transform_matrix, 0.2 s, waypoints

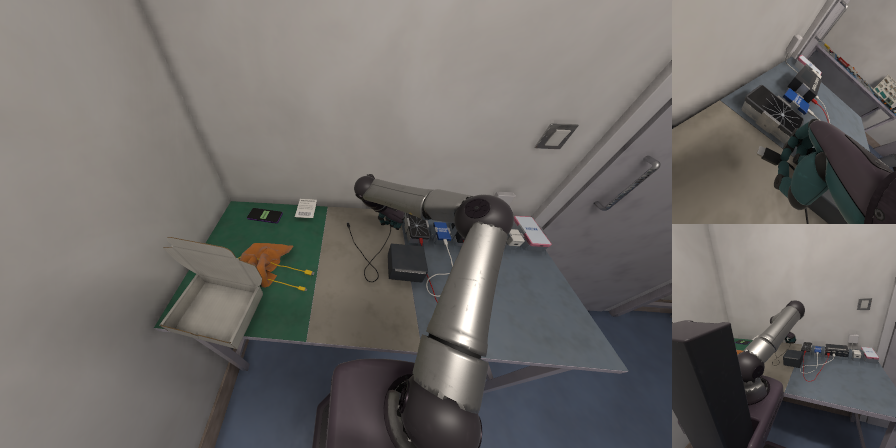R 640 7 78, 5 -1 -100, 10 -99 1, 0, tips 18 37 106, 20 52 108, 6 44 71, -10 41 63, -21 40 57. Base. Camera 23 161 729, 68 7 -73, 10 -100 0
matrix: 0.993 0.104 0.047 0.640 0.105 -0.994 -0.009 0.007 0.045 0.014 -0.999 0.078; gripper: 0.000; thumb: 0.018 0.037 0.106; index: 0.020 0.052 0.108; middle: 0.006 0.044 0.071; ring: -0.010 0.041 0.063; little: -0.021 0.040 0.057
base: 0.000 0.000 0.000

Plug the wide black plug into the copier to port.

matrix: 0.993 0.104 0.047 0.640 0.105 -0.994 -0.009 0.007 0.046 0.014 -0.999 0.079; thumb: 0.018 0.041 0.104; index: 0.020 0.048 0.105; middle: 0.006 0.043 0.072; ring: -0.010 0.040 0.064
base: 0.013 -0.066 -0.002
